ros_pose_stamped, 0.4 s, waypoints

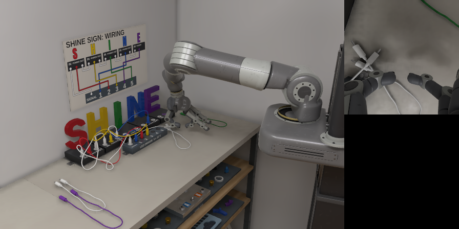R 569 -310 35, -11 -18 -98, -99 -5 12, 22, tips 0 -24 158, 30 123 159, 0 22 160, -30 125 157. Base. Camera 57 1248 804, 31 -86 -40, -94 -34 -1
pose: {position: {x: 0.5692, y: -0.3098, z: 0.0346}, orientation: {x: 0.723, y: -0.683, z: 0.021, w: 0.101}}
gripper: {position: 0.0224}
thumb: {thumb_x: 0.0000, thumb_y: -0.0238, thumb_z: 0.1580}
index: {index_x: 0.0303, index_y: 0.1227, index_z: 0.1588}
middle: {middle_x: 0.0000, middle_y: 0.0219, middle_z: 0.1600}
ring: {ring_x: -0.0303, ring_y: 0.1248, ring_z: 0.1568}
base: {forward: 0.0000, left: 0.0000, turn_left: 0.000}

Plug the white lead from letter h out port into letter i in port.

pose: {position: {x: 0.5690, y: -0.3086, z: 0.0080}, orientation: {x: 0.723, y: -0.683, z: 0.022, w: 0.101}}
thumb: {thumb_x: 0.0000, thumb_y: -0.0236, thumb_z: 0.1581}
index: {index_x: 0.0303, index_y: 0.1252, index_z: 0.1571}
middle: {middle_x: 0.0000, middle_y: 0.0217, middle_z: 0.1598}
ring: {ring_x: -0.0303, ring_y: 0.1250, ring_z: 0.1566}
